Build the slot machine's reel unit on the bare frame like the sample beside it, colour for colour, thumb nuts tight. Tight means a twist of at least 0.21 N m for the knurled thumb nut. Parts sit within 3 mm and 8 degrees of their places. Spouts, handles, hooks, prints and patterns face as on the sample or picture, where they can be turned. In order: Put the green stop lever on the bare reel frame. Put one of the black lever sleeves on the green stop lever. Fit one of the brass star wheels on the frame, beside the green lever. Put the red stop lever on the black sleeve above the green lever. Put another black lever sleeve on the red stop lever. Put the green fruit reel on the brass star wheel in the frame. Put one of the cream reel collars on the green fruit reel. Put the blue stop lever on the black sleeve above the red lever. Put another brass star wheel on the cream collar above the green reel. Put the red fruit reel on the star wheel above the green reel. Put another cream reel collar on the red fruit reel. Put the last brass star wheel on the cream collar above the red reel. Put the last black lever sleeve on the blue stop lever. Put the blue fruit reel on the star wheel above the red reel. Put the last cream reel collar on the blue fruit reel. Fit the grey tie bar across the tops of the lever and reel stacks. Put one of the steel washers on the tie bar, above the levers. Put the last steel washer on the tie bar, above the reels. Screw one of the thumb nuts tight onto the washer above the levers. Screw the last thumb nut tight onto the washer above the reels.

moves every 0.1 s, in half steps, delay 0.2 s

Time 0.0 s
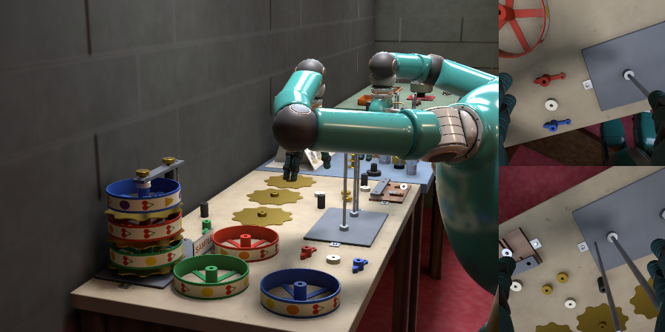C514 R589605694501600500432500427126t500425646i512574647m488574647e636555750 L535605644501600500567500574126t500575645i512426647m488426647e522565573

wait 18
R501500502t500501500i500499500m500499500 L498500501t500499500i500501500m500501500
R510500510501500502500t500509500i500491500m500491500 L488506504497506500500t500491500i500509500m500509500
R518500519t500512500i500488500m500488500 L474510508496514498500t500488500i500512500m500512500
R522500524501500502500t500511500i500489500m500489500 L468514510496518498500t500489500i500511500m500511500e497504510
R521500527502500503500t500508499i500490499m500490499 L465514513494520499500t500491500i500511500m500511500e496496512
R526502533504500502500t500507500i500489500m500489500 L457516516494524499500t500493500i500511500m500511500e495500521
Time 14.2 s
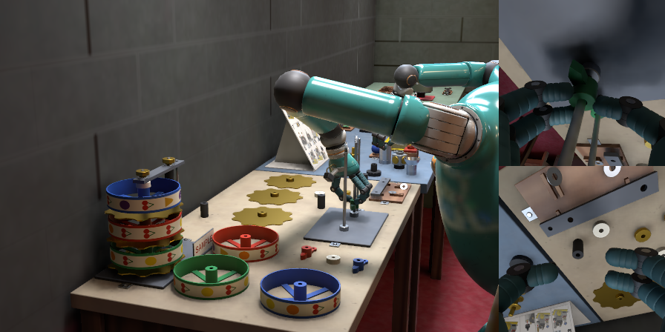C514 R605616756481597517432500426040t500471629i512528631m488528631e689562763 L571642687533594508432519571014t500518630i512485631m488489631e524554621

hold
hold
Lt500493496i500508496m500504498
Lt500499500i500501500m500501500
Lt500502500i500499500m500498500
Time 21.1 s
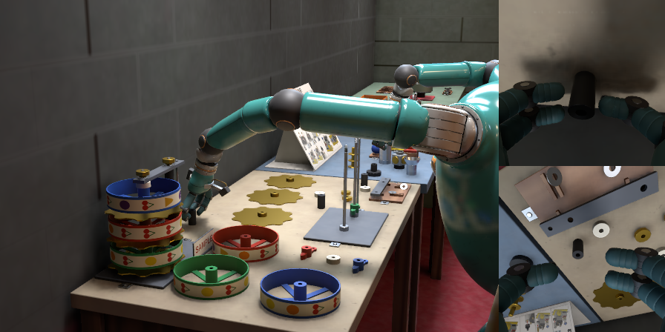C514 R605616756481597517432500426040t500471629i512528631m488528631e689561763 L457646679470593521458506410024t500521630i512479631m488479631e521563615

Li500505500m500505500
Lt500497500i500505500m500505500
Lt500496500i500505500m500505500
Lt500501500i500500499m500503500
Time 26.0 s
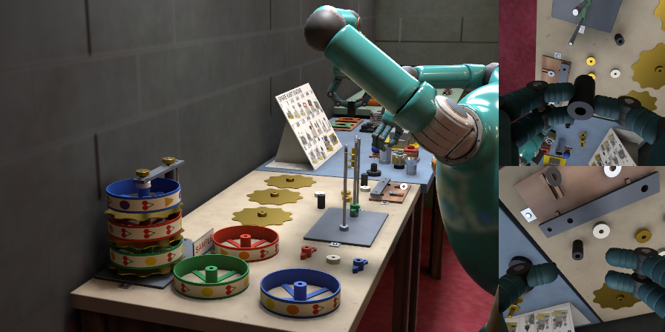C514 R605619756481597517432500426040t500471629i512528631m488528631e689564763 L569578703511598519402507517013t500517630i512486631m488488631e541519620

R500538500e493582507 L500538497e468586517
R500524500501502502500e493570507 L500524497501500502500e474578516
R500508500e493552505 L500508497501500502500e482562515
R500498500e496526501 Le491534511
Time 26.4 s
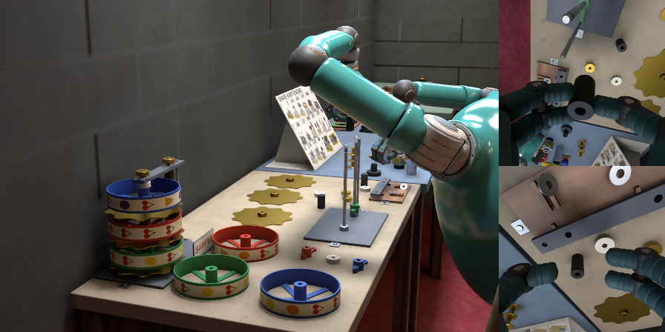C514 R605629756481597517432500426040t500471629i512528631m488528631e686587766 L568588703511598519402507517013t500517630i512486631m488488631e531543625

R500496500
hold
L500502500500500500500i500508495
hold
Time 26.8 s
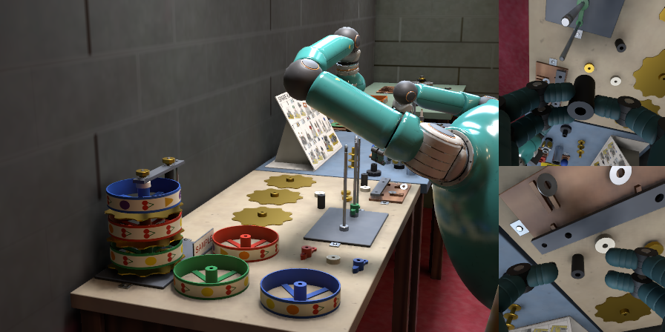C514 R605628756481597517432500427040t500471629i512528631m488528631e685590766 L569587703510598519402507517013t500517630i512486631m488488631e530547626

R500502500501500502500 L500488500
L500472500
L503466500
L501468502
L500480500
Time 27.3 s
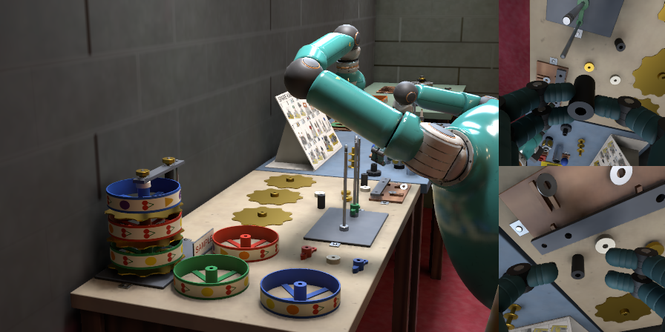C514 R605629756480596518432500427040t500471629i512528631m488528631e686590766 L568584703510598519402507517013t500517630i512486631m488488631e531546626

R500500500 L500492500
hold
hold
hold
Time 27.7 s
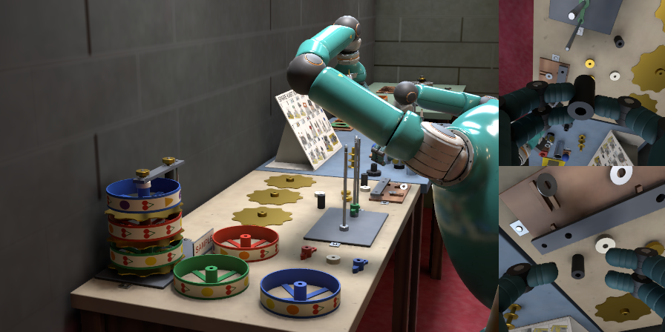C514 R605629756480596518432500427040t500471629i512528631m488528631e686590766 L569580703510598519402507517013t500517630i512486631m488488631e532544627

B499497505
B497491516
B496484529
B494477540
B493471549
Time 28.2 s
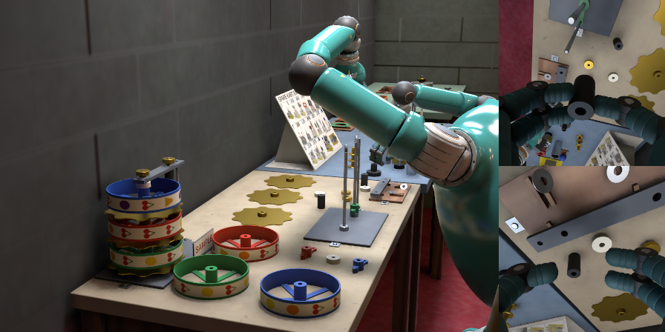C514 R602629755480596517435500424040t500471629i512528631m488528631e683590769 L568580701509598520401507513013t500517630i512486631m488488631e535544623

B492467556
B492466559
B492467559
B493469555
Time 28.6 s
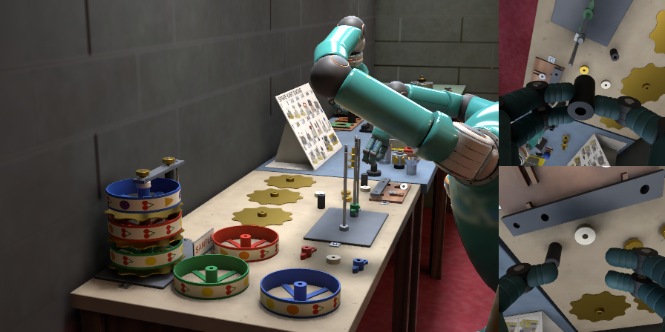C514 R594629754477596513448500414040t500471629i512528631m488528631e671590780 L569580695506598521400507497013t500517630i512486631m488488631e548544612

B494473548
B494478538
B496485527
B498492514
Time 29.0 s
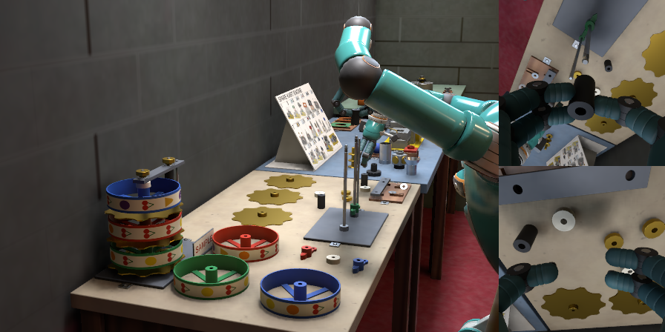C514 R586629751476597510461500408040t500471629i512528631m488528631e658590788 L570580689503598522402507482013t500517630i512486631m488488631e562544604

hold
hold
hold
hold
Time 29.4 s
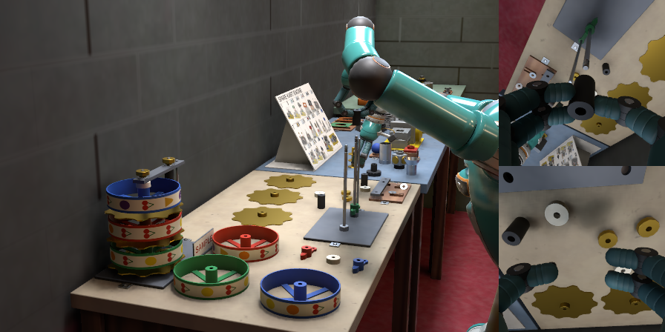C514 R584629750475596509464500407040t500471629i512528631m488528631e656590790 L570580688502598522402507480013t500517630i512486631m488488631e564544603

hold
L500504500
L500508500499500498500
L500510500
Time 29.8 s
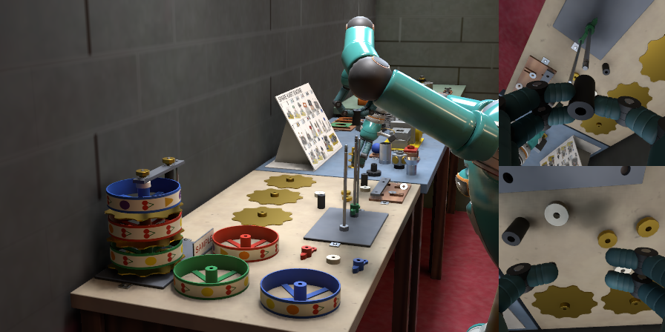C514 R585629750475596509464500407040t500471629i512528631m488528631e656590789 L570580688502598522402507480013t500517630i512486631m488488631e564544603

L502512499499500498500
L502512499499500498500
L500512500499500498500
L500512500499500498500
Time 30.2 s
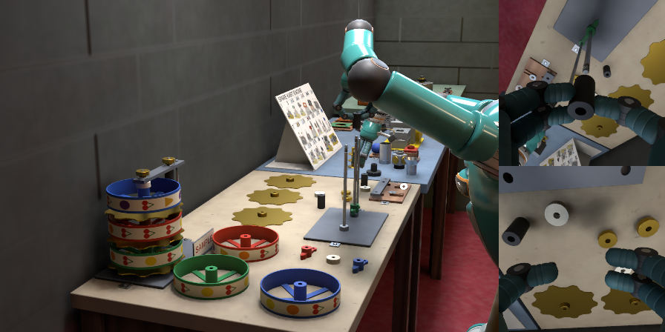C514 R585629750475596509464500407040t500471629i512528631m488528631e656590790 L570582688503598521402508480013t500517630i512486631m488488631e564545603

L502512499
L502510499499500498500
L500510500
L500512500
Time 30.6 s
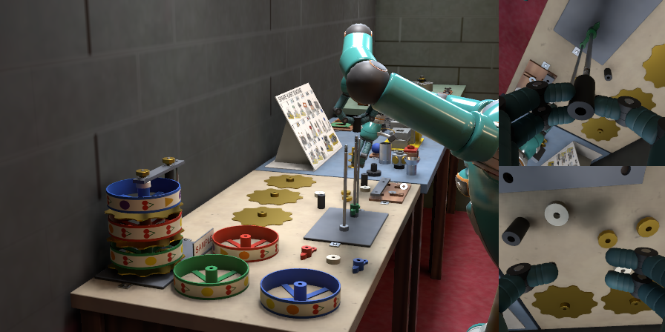C514 R585629750475596509464500407040t500471629i512528631m488528631e656590790 L571585688504598520402508480013t500517630i512486631m488488631e563546603

L500512500
L500512500
L500512500
L500508500
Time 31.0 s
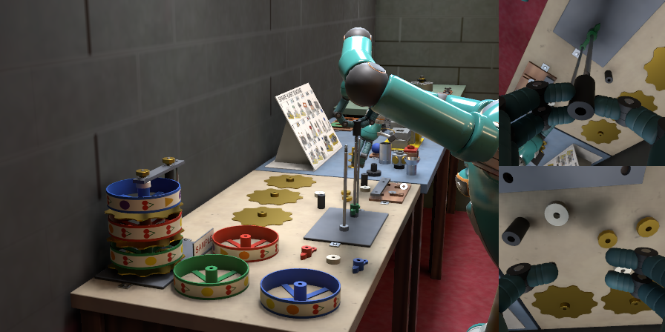C514 R585629750475596509464500407040t500471629i512528631m488528631e656590790 L570587688505598520403509480013t500517630i512486631m488488631e562547603

hold
hold
L500524500506500501500
L500550500511500502500
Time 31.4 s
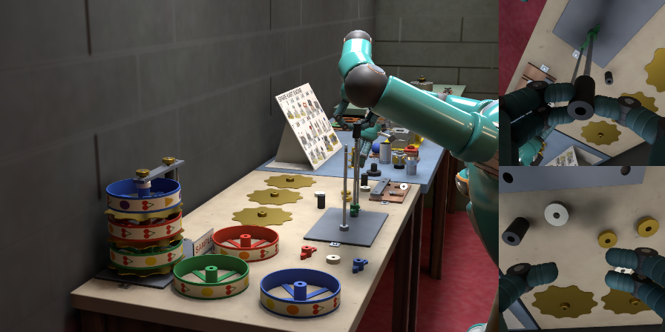C514 R585629750475596509464500407040t500471629i512528631m488528631e656590790 L571589688505598520403509480013t500517630i512486631m488488631e562548603

L500574500514500502500
L500590500514498502500t500494498i500508495
L500602500
L500590500503500500500
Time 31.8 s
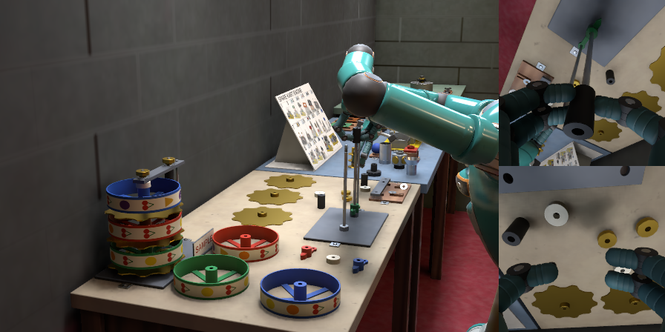C514 R585629750475596509464500407040t500471629i512528631m488528631e656590790 L571602688503596529402509480013t500518629i512487629m488488631e559555597

L500582500e490530497
L500580500
L500582500
L500580500i500506497
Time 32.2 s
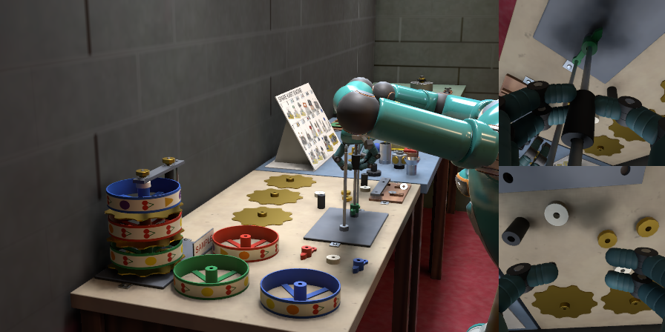C514 R585629750475596509464500407040t500471629i512528631m488528631e656590790 L571621688502595530402509480013t500518630i512487629m488488631e557563596

L500564500
L501544502
L500524500
hold
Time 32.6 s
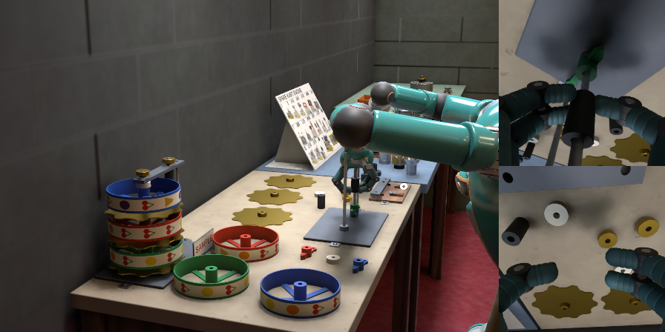C514 R585629750475596509464500407040t500471629i512528631m488528631e656590790 L571634688503595530402509480013t500518630i512487629m488488631e555569597

hold
hold
L500502500501500502500
L501506502502498503500
L501510502502496503500
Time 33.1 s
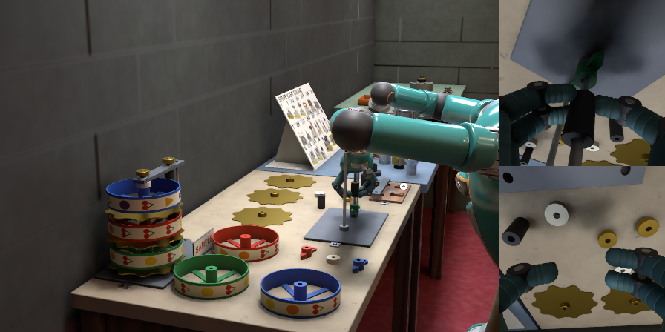C514 R585629750475596509464500407040t500471629i512528631m488528631e656590790 L571636688502595530402509480013t500518630i512487629m488488631e555571597

L500512500501496504500
L500514500501496504500i500505498m500504497
L501514502501496504500
L500512503502496503500
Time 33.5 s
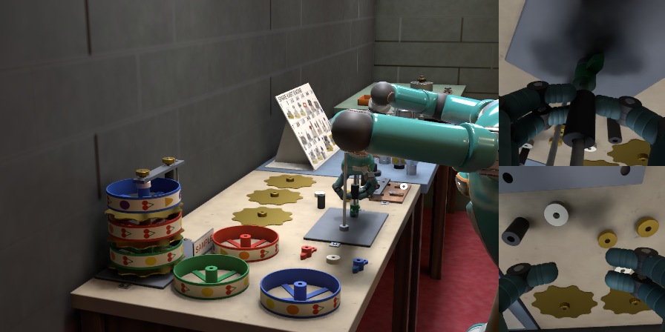C514 R585629750475596509464500407040t500471629i512528631m488528631e656590790 L571638688499595531403506478013t500518630i512487629m488488631e555572597

L498512501502496503500
L498512501501496504500
L501510502501496504500
hold
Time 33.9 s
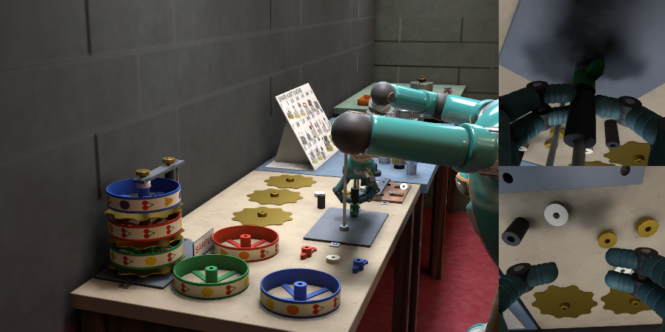C514 R585629750475596509464500407040t500471629i512528631m488528631e656590790 L571640688496595532403504475013t500518630i512487629m488488631e555572597

hold
L498502501
Li500505500m500505497
Rt500502500i500499499m500499499 Lt500496498i500503500m500503498
Rt500505499i500497499m500497499 Lt500499500i500501500m500501500
Rt500502500i500499500m500499500 Lt500502500i500499499m500499500
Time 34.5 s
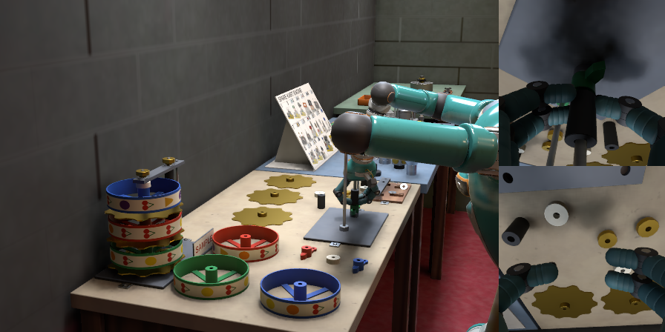C514 R585629750475596509464500407040t500471629i512528631m488528631e656590790 L571641688494595532404503474013t500518630i512487630m488488631e554573598

Rt500504499i500497499m500497499 Lt500503500i500497499m500497500
Rt500507498i500494498m500494498 Lt500505500i500495499m500496500
Lt500507500i500492500m500490500
Rt500497501i500501501m500501501 Lt500507501i500489501m500488500
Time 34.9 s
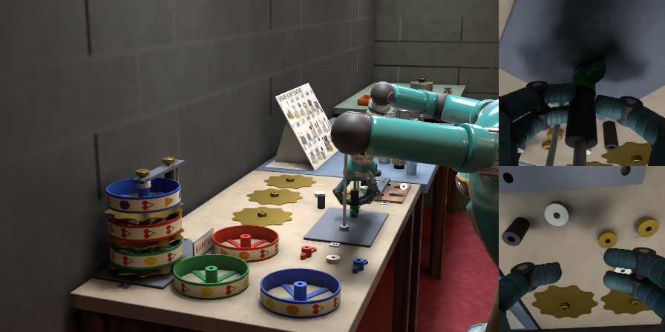C514 R585629750475596509464500407034t500475628i512526630m488526630e656590790 L570641688494595532404503474017t500520630i512486629m488486631e554573598

Rt500494502 Lt500505500i500492501
Li500495501m500495499
Lt500501499
hold
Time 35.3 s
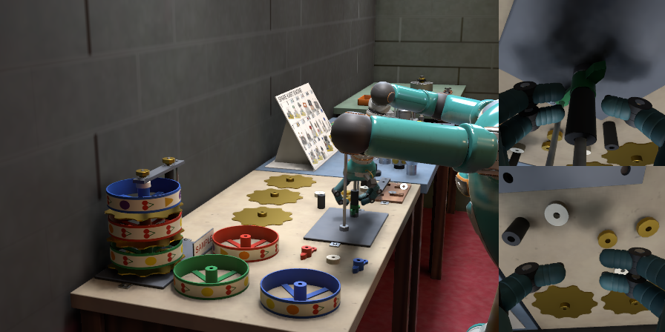C514 R585629750475596509464500407031t500476628i512524630m488524630e656590790 L570641688494595532404503474033t500526631i512477630m488476631e554573598

hold
R489502498 L502488499t500499500e503484500
R464504494498504501500 L502464496
R437508491498506501500 L503436490
R413512488498508501500 L505414482499502498500
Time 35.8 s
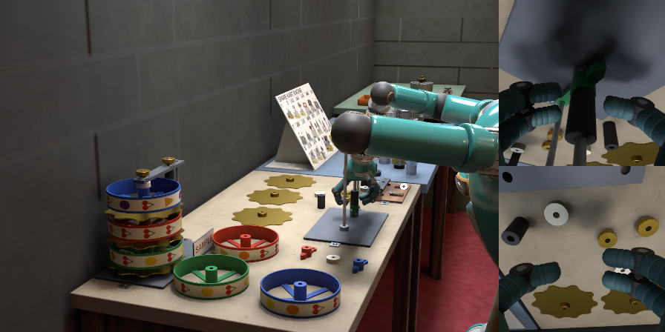C514 R584629750475596509464500407035t500473629i512525630m488525630e655590789 L571641688494595532404503474035t500527630i512475630m488474630e555572598

R399512485497508502500 L506398477500504497500
R395512483497510502500 L506394474500504497500
R395512483497510502500 L508394473499504498500e520450469
R394514484498508504500 L505392472499504498500e523450469
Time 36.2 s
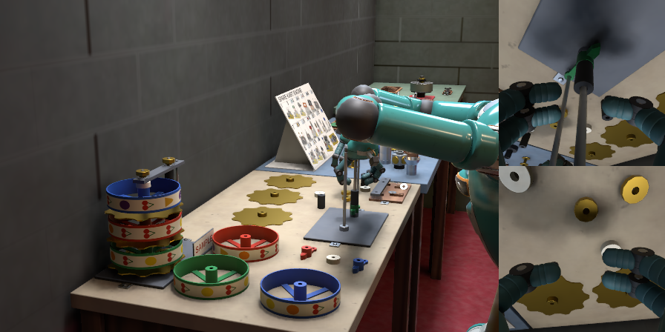C514 R564631748475597508458497409035t500473629i512525630m488525630e636596781 L572620684495594533403504475035t500527630i512475630m488474630e558561591

R395514486498508504500 L500394468500504497500e523458467
R396514485498510504500 L487400458500506497500
R395516483498510504500 L469416446500506497500
R396524485498510504500 L447440435500504497500
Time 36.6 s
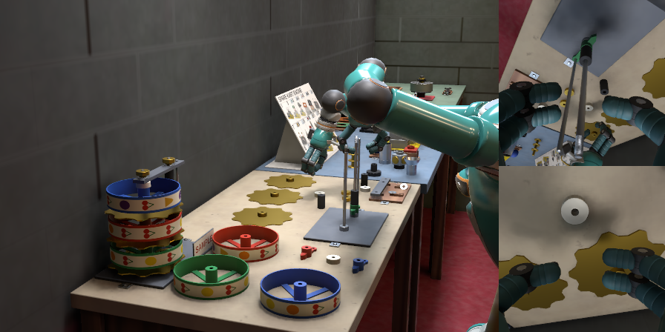C514 R541634744475596508452494413035t500473629i512525630m488525630e619597768 L572597677498594533403505478035t500527630i512475630m488474630e563552583

R413532488498510504500 L432464428500504497500
R443538491499508506500 L421488426499506498500
R469534497 L418506428499504498500
R488518501500502503500 L416512429499504498500
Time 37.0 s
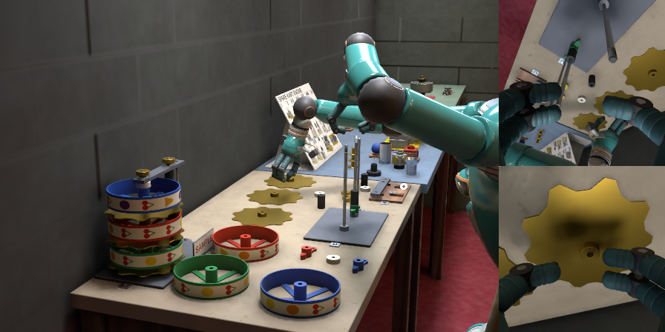C514 R521640741473596508445492417035t500473629i512525630m488525630e608597753 L560586663501594534402507482035t500527630i512475630m488474630e566554570

L418518428500504497500
L424530426500504497500e516520460
R500500500 L432548428500504500500e518516460
L446564430500504500500e518522460
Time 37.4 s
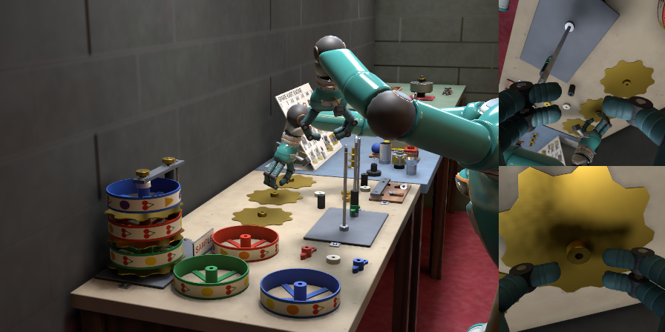C514 R519643741472596508444491417035t500473629i512525630m488525630e607598752 L543589647504594534402510485035t500527630i512475630m488474630e569559561

L462578436499504498500
L478590445499504498500
L491598453500504500500
L499602457502504499500
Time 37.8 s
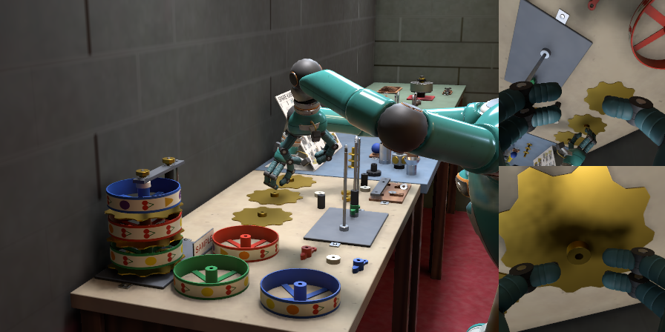C514 R519643741472596508444491417035t500473629i512525630m488525630e607598752 L533601634506594534401511488035t500527630i512475630m488474630e572563555

L504602461500504497500
L504602461499504498500
L504594463499502498500
L504574470502502499500
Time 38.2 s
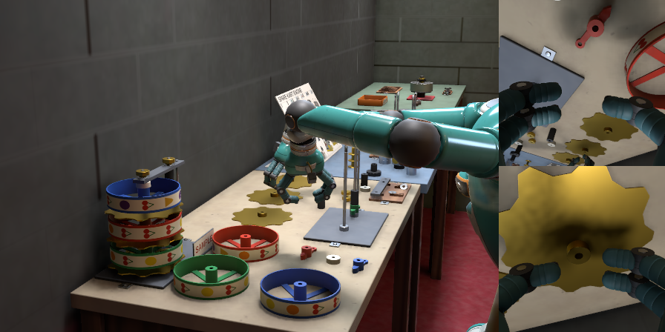C514 R519643741472596508444491417035t500473629i512525630m488525630e607598752 L532626623509594534401512492035t500527630i512475630m488474630e577570547

L503548480
L501522492
hold
hold
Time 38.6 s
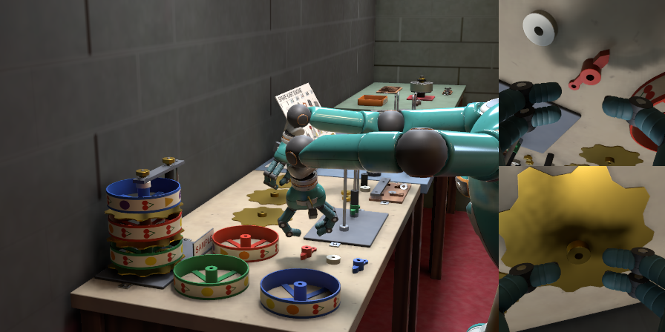C514 R519643741472596508444491417035t500473629i512525630m488525630e607598752 L533639618510593534401513493035t500527630i512475630m488474630e579572544

hold
hold
R493518505
R489534508502500499500
R492540506
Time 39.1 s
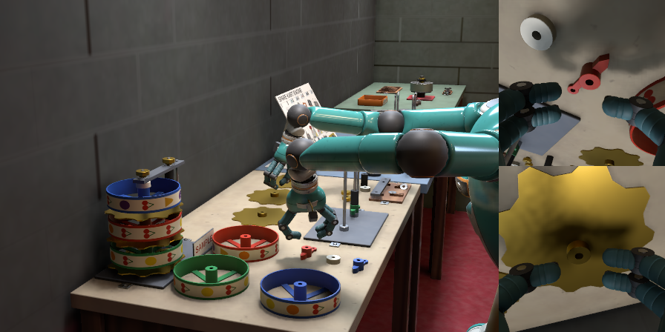C514 R519643741472596508444491417035t500473629i512525630m488525630e607598751 L533640617510594534401513493035t500527630i512475630m488474630e579572544

R495532503
R500520503 L500500500
hold
R500504500t500500501
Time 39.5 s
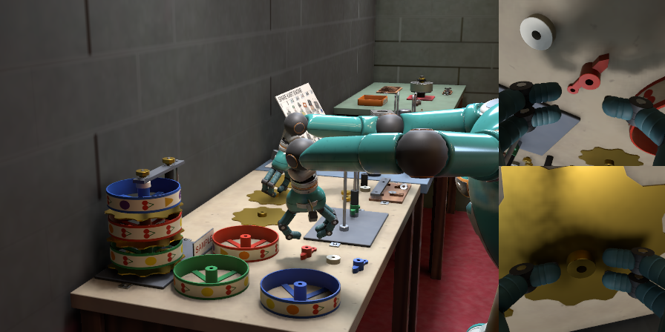C514 R517650742473596509444492417035t500473629i512525630m488525630e606601750 L533640617510594534401513493035t500527630i512475630m488474630e579572544

hold
Rt500505501i500496501m500496500
hold
Ri500495500m500495500
Rt500503500i500495500m500495500
